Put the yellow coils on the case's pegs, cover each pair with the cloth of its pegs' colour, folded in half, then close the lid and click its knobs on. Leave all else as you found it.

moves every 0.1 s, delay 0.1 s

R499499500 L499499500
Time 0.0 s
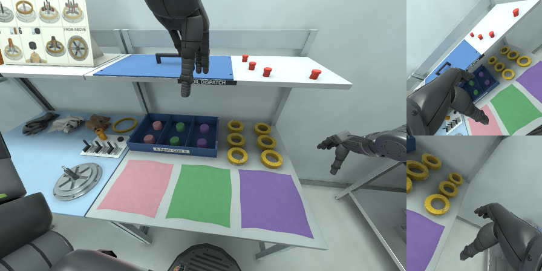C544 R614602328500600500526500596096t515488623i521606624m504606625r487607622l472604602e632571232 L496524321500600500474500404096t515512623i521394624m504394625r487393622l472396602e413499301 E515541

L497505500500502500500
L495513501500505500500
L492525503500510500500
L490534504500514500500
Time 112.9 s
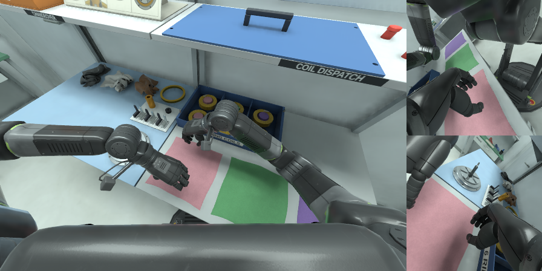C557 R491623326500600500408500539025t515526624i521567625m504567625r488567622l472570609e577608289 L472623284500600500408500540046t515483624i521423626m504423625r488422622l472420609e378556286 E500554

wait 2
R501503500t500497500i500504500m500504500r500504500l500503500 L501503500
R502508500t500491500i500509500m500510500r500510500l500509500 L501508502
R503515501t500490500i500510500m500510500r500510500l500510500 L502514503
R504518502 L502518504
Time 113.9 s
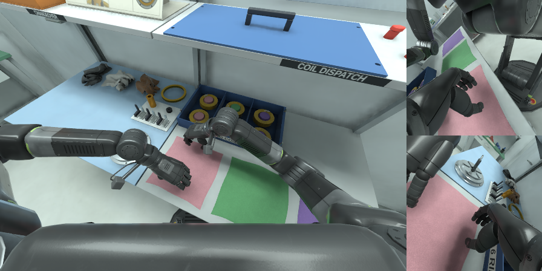C557 R492633326500600500408500540046t515516624i521578625m504577625r488578622l472580609e580611284 L473633286500600500408500540046t515483624i521423626m504423625r488422622l472420609e380561288 E500554

R501512500 L501512500
R501509500 L501509500
R500506500 L501506500
R500504500 L501504500
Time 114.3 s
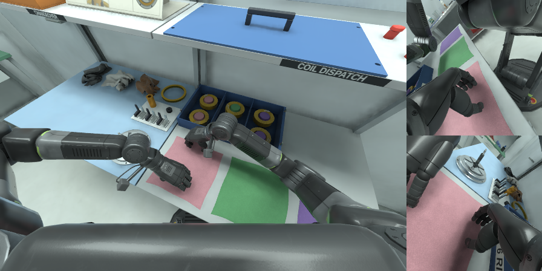C557 R492638327500600500408500540046t515516624i521578625m504577625r488578622l472580609e580612283 L473638286500600500408500540046t515483624i521423626m504423625r488422622l472420609e381564288 E500554

R501503499 L500503499
R501502499 L500502499
hold
hold
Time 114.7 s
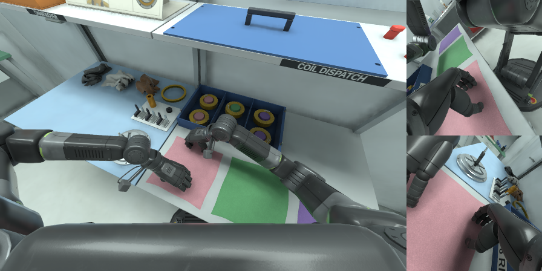C557 R492639327500600500409500540046t515516624i521578625m504577625r488578622l472580609e580612282 L473639286500600500408500540046t515483624i521423626m504423625r488422622l472420609e381564288 E500554

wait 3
R500500500 L501500500
R501501500 L501501500
hold
R501501499
hold
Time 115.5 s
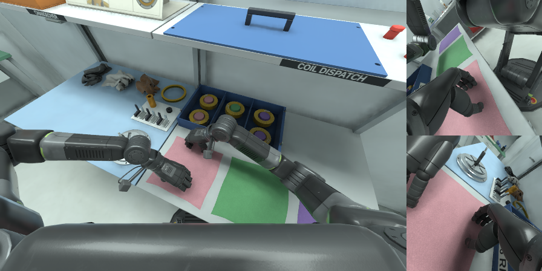C557 R492640327500600500409500540046t515516624i521578625m504577625r488578622l472580609e580613282 L473640286500600500408500540046t515483624i521423625m504423625r488422622l472420609e381564288 E500554

hold
R501501499500500502500 L500501500500500499500
R501501499501500503500 L500501500499500498500i500499500
Rm500501500
Rt501501501 L501501500500500499500
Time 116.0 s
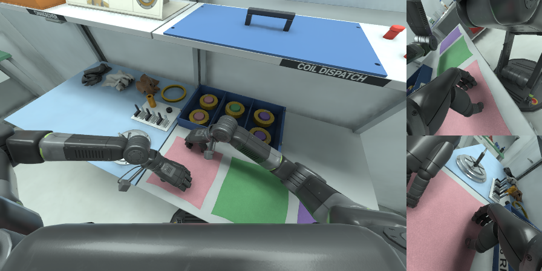C557 R492640327498600501409497540047t514516624i521578625m504577625r488578622l472580609e581613281 L473640286502600499408502540046t515484624i521423625m504423625r488422622l472420609e380565287 E500554

hold
L500501500
hold
Rt501506500i500496500m500495500r500495500l500495500 Lt500495500i500505500m500504500r500505500l500504500
hold
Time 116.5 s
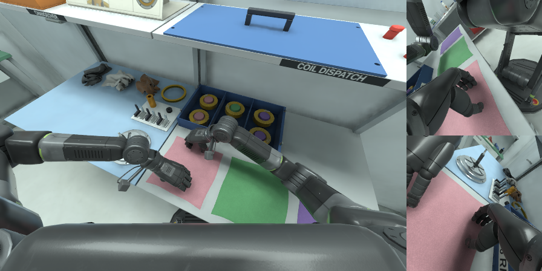C557 R492640327498600501409497540047t514516625i521577625m504578625r488578622l472580609e581613281 L473640287502600499408502540046t515484624i521422625m504423625r488422622l472420609e380565287 E500554

Ri500496500m500495500r500494500l500495500 Li500505500m500504500r500505500l500504500
Rt501502499i500496500m500495500r500494500l500495500 Lt500495500i500505500m500504500r500505500l500504500
Ri500496500m500495500r500494500l500495500 Li500505500m500504500r500505500l500505500
Ri500496500m500495500r500494500l500495500 Lt500495500i500505500m500504500r500505500l500505500
